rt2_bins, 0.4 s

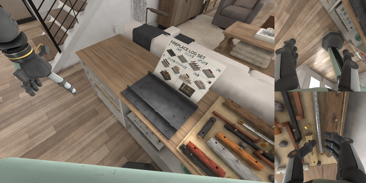R 362 -744 126, 5 -5 -100, 72 -69 7, 21, tips 0 -20 145, 23 19 146, 0 19 146, -23 19 146. L 376 342 383, 0 0 -100, 0 -100 0, 126, tips 0 76 145, 23 -74 147, 0 -74 147, -23 -74 147. Base. Camera 127 5 731, 60 5 -80, 8 -100 0

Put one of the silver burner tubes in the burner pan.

0 133 133 101 128 127 130 211 128 128 128 128 128 128 128 128 128 128 128 128 128 128 128 128 128 128 0 128 128 128 128 128 128 128 128 128 128 128 128 128 128 128
